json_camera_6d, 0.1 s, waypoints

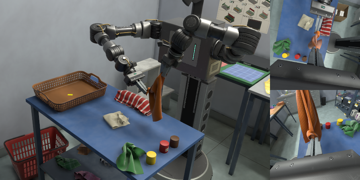R 55 6 1624, 60 74 -30, -68 29 -67, 2. L 146 -79 1496, -31 71 63, 68 -30 67, 2. Base. Camera 947, 7 -88 -47
{"right": {"position": [0.055, 0.006, 1.624], "rotation": [0.407, -0.607, -0.683, -0.684, 0.292, -0.668], "gripper": 0.002}, "left": {"position": [0.146, -0.079, 1.496], "rotation": [-0.669, -0.634, 0.389, 0.677, -0.302, 0.672], "gripper": 0.002}, "base": [0.000, 0.000, 0.000]}

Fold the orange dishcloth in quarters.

{"right": {"position": [0.051, 0.012, 1.630], "rotation": [0.435, -0.585, -0.685, -0.678, 0.287, -0.676], "gripper": 0.000}, "left": {"position": [0.147, -0.083, 1.493], "rotation": [-0.657, -0.649, 0.383, 0.681, -0.294, 0.671], "gripper": 0.000}, "base": [0.000, 0.000, 0.000]}
